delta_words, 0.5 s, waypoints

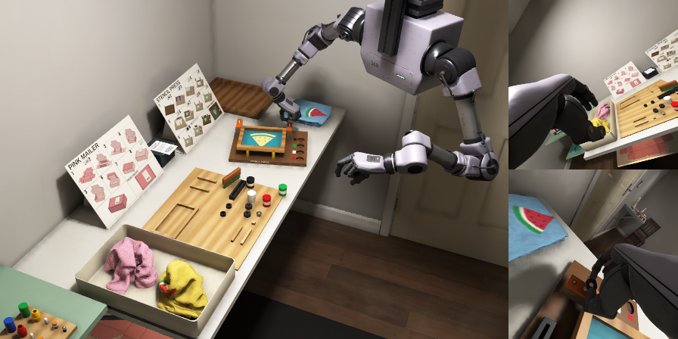R 189 1350 2255, 0 100 0, 99 0 -10, 9, tips 15 28 109, 22 59 110, 5 45 64, -12 42 58, -28 39 52. L 307 1038 1395, -52 84 12, 82 54 -20, 40, tips 15 -19 124, 23 -74 126, 5 -74 125, -11 -40 66, -27 -38 59. Base. Camera 1450, 1 59 81, 100 -1 0

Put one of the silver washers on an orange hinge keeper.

R right 1 down 10 tipaway 3 close 9t500505498i500496498m500500500r500499501l500499501 L close 1t500499500i500501500m500500500r500500500l500500500 B500500500
